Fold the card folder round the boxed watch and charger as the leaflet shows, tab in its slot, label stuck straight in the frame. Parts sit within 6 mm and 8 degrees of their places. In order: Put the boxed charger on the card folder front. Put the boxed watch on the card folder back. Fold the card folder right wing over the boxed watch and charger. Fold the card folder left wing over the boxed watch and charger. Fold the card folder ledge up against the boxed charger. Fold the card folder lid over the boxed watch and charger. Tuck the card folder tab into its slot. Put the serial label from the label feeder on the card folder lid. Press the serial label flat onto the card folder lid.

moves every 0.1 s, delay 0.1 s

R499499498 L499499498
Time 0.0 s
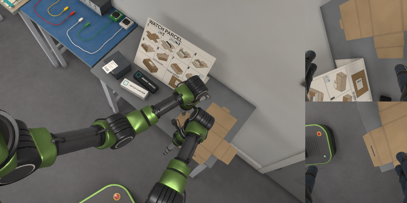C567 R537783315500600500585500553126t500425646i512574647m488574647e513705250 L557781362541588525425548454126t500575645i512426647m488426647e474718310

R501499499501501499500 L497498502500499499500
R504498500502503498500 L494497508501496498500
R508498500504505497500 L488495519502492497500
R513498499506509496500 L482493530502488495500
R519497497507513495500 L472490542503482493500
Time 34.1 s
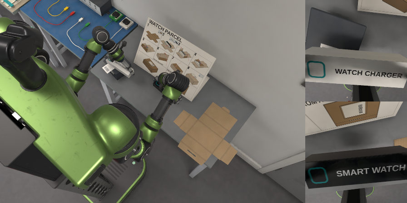C567 R528802388506600507572500430126t500413637i512587638m488587638e489782310 L462801428504600506580500440126t500588637i512414638m488414638e398783374

R530494471499501499500
R518496482
hold
hold
hold
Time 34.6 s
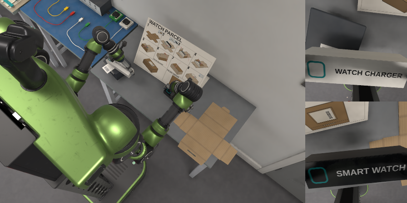C567 R538800379506600506571500430126t500413637i512587638m488587638e491782309 L462801428504600506580500440126t500588637i512414638m488414638e398783374

hold
hold
B500498500
B500491500
R500499499 B500481500
Lt500479509i500514506m500514506 B500471500
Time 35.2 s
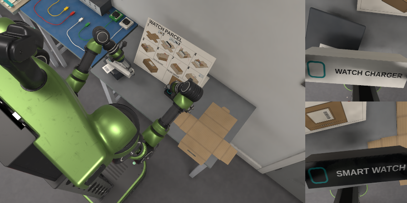C567 R539800378507600505571499430126t500413637i512587638m488587638e494782306 L463801427505600506580500440126t500588637i512414638m488414638e401783371

B499462500
B499454500
B499447500
B500441500
B500436500
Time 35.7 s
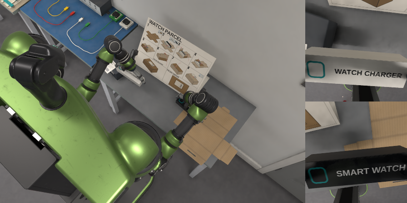C567 R558800361507600506571499430126t500413637i512587638m488587638e513782289 L482801411504600506580500440126t500588637i512414638m488414638e421783354

B499433500
B499432500
B499431500
B499432500
B499435500
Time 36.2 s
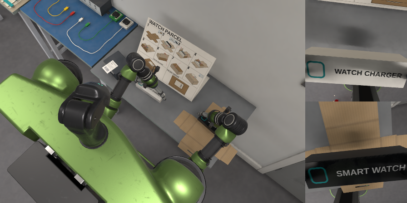C567 R585800337507600506571499430126t500413637i512587638m488587638e541782265 L509801387504600506580500440126t500588637i512414638m488414638e448783330

B500439500
B500444500
B499451500
Rt500521509i500480509 B499459500
B500468500
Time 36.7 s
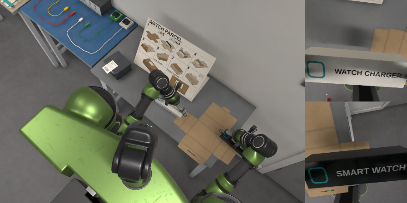C567 R609800317506600506571500430126t500413637i512587638m488587638e562782246 L532801366504600506580501440126t500588637i512414638m488414638e470783311

B500477500
B500487500
hold
hold
hold
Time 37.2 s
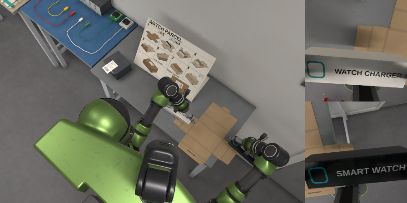C567 R615800312507600506571499430126t500413637i512587638m488587638e567782242 L539801361504600506580501440126t500588637i512414638m488414638e475783307

hold
hold
R505503496499500501500 L506501494
R510508495 L512503489499501501500
R517518492497499502500 L523508480498501502500
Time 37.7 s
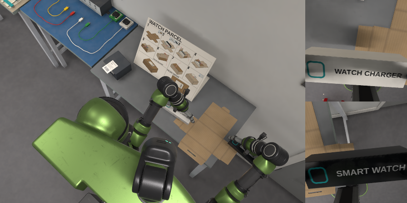C567 R615801311506600505571499430126t500413637i512587638m488587638e568782242 L539801361504600506580500440126t500588637i512414638m488414638e475783307

R523527490496498503500 L534512473497502503500
R526534488496496503500 L543517466497502504500
R526537488496495503500 L548521461497503504500
R521533490497495502500 L549525459498503503500
R515526493 L548528459498503501500
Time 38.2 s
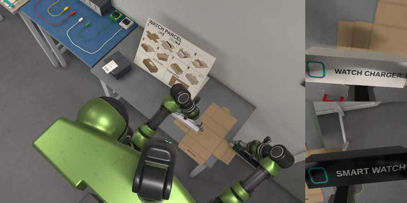C567 R624812308502600500574499433126t500413637i512587638m488587638e572781244 L554807349499600503578502438126t500588637i512414638m488413638e479783308

R508515495499498500500 L545531461
R503507497 L541530465499502499500
L533525472
L524519479500502499500
L514512487
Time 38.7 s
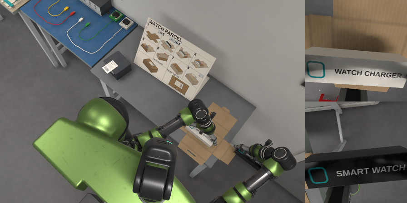C567 R627818306502600499576498435126t500413637i512587638m488587638e573781244 L570818336498600501576502435126t500588637i512414638m488413638e483782308

R499499500
Lt500481509i500516507m500516507
hold
hold
hold
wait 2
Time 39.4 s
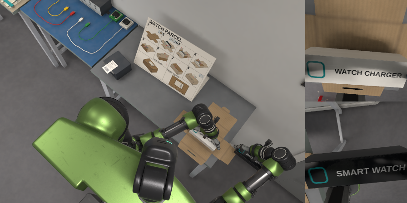C567 R627818306502600499576498435126t500413637i512587638m488587638e573781244 L573821334499600501576502435126t500588637i512414638m488414638e484782308

R499499500
L499499500
hold
Rt500520509i500479509m500480509
hold
R499498500 L499499500
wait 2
R499499500 L499504500
L499509499500501500500
Ri500481508m500482508 L500515499500502500500
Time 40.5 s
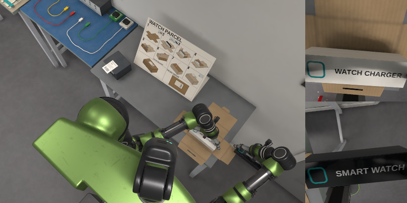C567 R627818307502600499576498435126t500412637i512587638m488587638e573781244 L573822334498600501576502435126t500588637i512414638m488414638e484782308

L500517498
L500516499500502500500
L500512499
hold
hold
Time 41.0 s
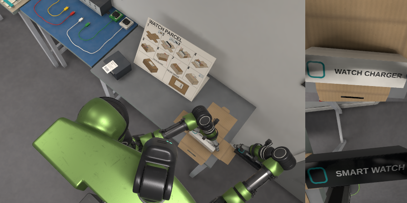C567 R627818307502600499576498435126t500412637i512587638m488587638e573781244 L573827333499600501574502433126t500588637i512414638m488414638e483782308

hold
hold
L499502499t500491505i500508504m500508504
Lt500499500i500500501m500500501
Lt500501499i500498499m500498499
Lt500502498i500498498m500498498
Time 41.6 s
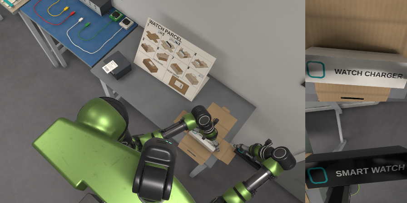C567 R627818307502600499576498435126t500412637i512587638m488587638e573781244 L573827333499600501574501433126t500590635i512411637m488411637e483782308

Lt500503498i500497498m500497498
Lt500506496i500493496m500493496
Lt500507496i500492496m500492496
Lt500505497i500495497m500495497
hold
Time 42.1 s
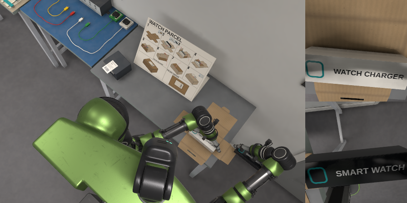C567 R627818307502600499576498435126t500412637i512587638m488587638e573781244 L573828333498600501574502433126t500599630i512403632m488403632e483782308

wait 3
R495499503 L499498500
R489499508 L499496500
R478498518 L498489501
R465498528t500522510 L497480502
R454498537 L492473507501500499500
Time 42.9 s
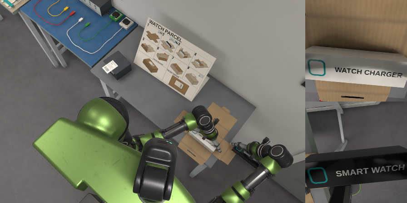C567 R622818311502600499576498435126t500412637i512587638m488587638e571781244 L573825334498600501574502433126t500599630i512403632m488403632e484782308

R448498543 L484468515501500497500
R445498545 L473469526502499495500
R444497546 L463473536502499494500
R443497546 L456478543502499493500
R443497547m500483507 L452482547503500492500
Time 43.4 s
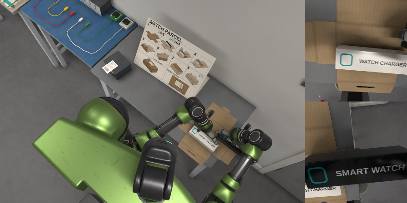C567 R601817329502600498576497435126t500412637i512587638m488587638e567781248 L563814344505600503575499433126t500599630i512403632m488403632e479783307

R446500544 L450486549503500492500
R451504540 L449488550503499492500
R461510530 L450491549503499492500
R473519518 L452493548503499493500
R484523508 L458496541503499494500
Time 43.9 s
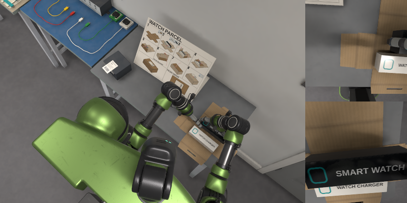C567 R583820343502600498576497435126t500412637i512587638m488587638e564780254 L544809364517598507575492434126t500599630i512403632m488403632e473783305

R490523500 L467498532502499495500
R493518496 L478499521502500497500
R495512495 L488499511
R497507496
R498503497 L498499501
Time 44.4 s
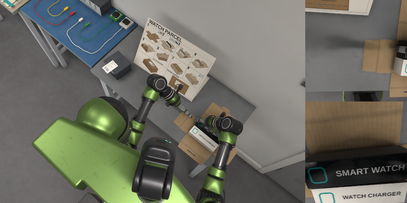C567 R581827343502600499576498435126t500412637i512587638m488587638e563781252 L535809373521597509574490434126t500599630i512403632m488403632e473783306

R499501498
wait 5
R500500498t500523510i500482508 L501499498
hold
hold
hold
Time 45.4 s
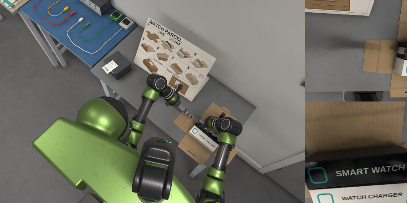C567 R580827343502600499576498435126t500412637i512587638m488587638e563781251 L536809373521597509574490434126t500599630i512403632m488403632e473783306

hold
Rt500511505i500491504m500492504
R500500499t500501500i500500501m500500501
Rt500498499i500501499m500501499
Rt500498498i500502498m500502498
Rt500497498i500502498m500503498
Rt500493496i500508495m500508496
Rt500492495m500507496
Rt500496497
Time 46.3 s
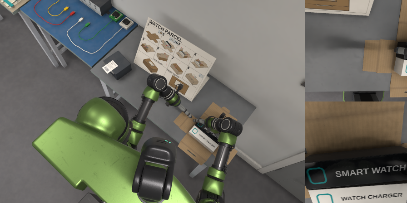C567 R580827343502600499576498435126t500404632i512594634m488595633e563781251 L536809373521597509574490434126t500599630i512403632m488403632e473783306

hold
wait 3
R500498499
R500495499
R501488498
R503479496
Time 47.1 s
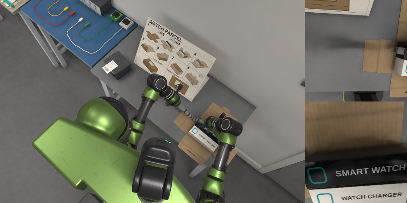C567 R580827343502600499576498435126t500403631i512597632m488597632e563781251 L536809373521597509574490434126t500599630i512403632m488403632e473783306

R508470492
R515463487
R519464483
R519470483
R515480486
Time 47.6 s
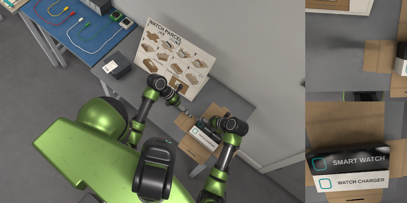C567 R585815339502600500576498435126t500403631i512597632m488598632e564781251 L536809373521597509574490434126t500599630i512403632m488403632e473783306

R509488491
hold
hold
hold
hold
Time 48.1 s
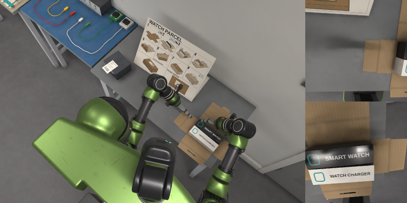C567 R588811336502600499576498435126t500403631i512597632m488598632e565781251 L536809373521597509574490434126t500599630i512403632m488403632e473783306

hold
Lt500497502i500502502m500503502
Lt500489508i500510507m500510507
Lt500482513i500518512m500518512
Lt500481512i500520512m500519512
Lt500486508m500514508
hold
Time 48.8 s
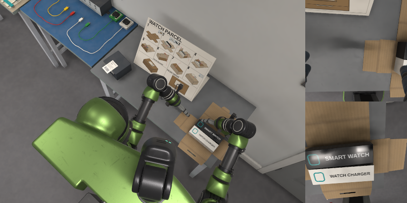C567 R588811336502600499576498435126t500403631i512597632m488598632e565781251 L536809373521597509574490434126t500578644i512423645m488423645e473783306

hold
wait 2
Rt500502502i500497503m500497503
Rt500509508i500490508m500489508
Rt500517512i500482512m500482512
Rt500519512i500480512m500480512
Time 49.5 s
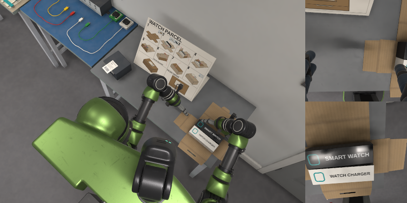C567 R588811336502600499576498435126t500408635i512592637m488591637e565781251 L536809373521597509574490434126t500575645i512426646m488425646e473783306

Rt500514508
hold
hold
hold
R501500496t500505500i500495500m500495500 L501501499499500500500t500496500i500505500m500505500
R503501493t500512500i500487500m500487500 L503503498499500501500t500488500i500513500m500513500
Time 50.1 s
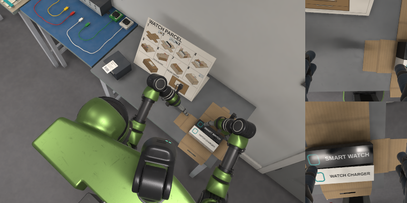C567 R588811336502600499576498435126t500425646i512574647m488574647e565781251 L536809373521597509574490434126t500575645i512426646m488426646e473783306

R506503488501500501500 L507506497497500502500t500488500i500512500m500513500
R509504483502500502500t500510499i500489499m500489499 L510508496497500503500t500489500i500512500m500512500
R513506477502500502500t500510500i500489500m500489500 L513512495495500504500t500489500i500512500m500512500
R516508472502500503500t500511500i500488500m500488500 L516515494494500505500t500489500i500512500m500512500
R518509469502500503500t500512500i500488500m500488500 L518519493493500506500t500489500i500512500m500512500
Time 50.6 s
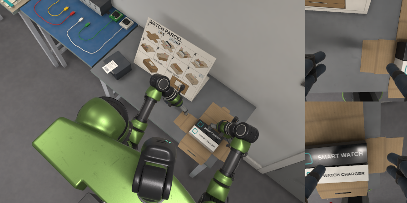C567 R591813331500600501576501435096t500442646i512555647m488555647e564782246 L539812372518598505575490434094t500557646i512446647m488446647e475783309

R519511466502500503500t500511499i500488496m500488496 L519520493493500506500t500489498i500512495m500512495
R520512465503500503500t500511494i500488491m500488491 L517520494494500505500t500489493i500512490m500512490
R520514465503499503500t500512489i500486485m500486485 L515520494495500505500t500488488i500513485m500513485
R519514466503499503500t500513485i500488488m500488488 L512518495496500504500t500488486i500511489m500511489
R518515468t500512489i500489493m500490493 L509517496497500503500t500488490i500511494m500511494
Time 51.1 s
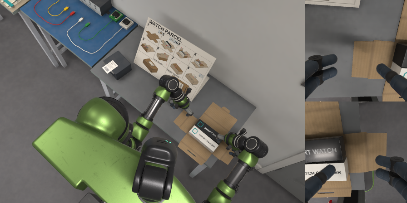C567 R599817318495600505576507435054t500462638i512533635m488533635e561783238 L546820369510599496575490435054t500538637i512467634m488467634e479782313

R516514472501500502500t500511494i500497498m500497498 L506514497t500489495i500503498m500503498
R513514477501500502500t500503498i500495499m500495499 L503512498t500497498i500505499m500505499
R509513483t500501500i500499500m500499500 L502510498499500500500t500499500i500501500m500501500
R506512488501500501500t500503499i500496499m500497499 L501509499t500497499i500503499m500503499
R503512493t500503500i500498500m500498500 L500508499t500497500i500502500m500502500
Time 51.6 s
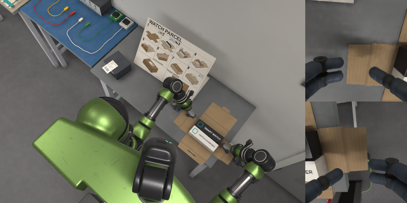C567 R605823308492599507576510435037t500472629i512526631m488526631e560783235 L548826368508599494576490435037t500528629i512474631m488474631e480782314

R501511496t500503499i500497499m500497499 L500508499t500497499i500503499m500502499
R499511499t500500501i500500501m500500501 L500508499t500500501i500500501m500500501
R499510500t500500501m500500501 L500508499
R498510500 L500508499
R499509500m500499500 L500507499
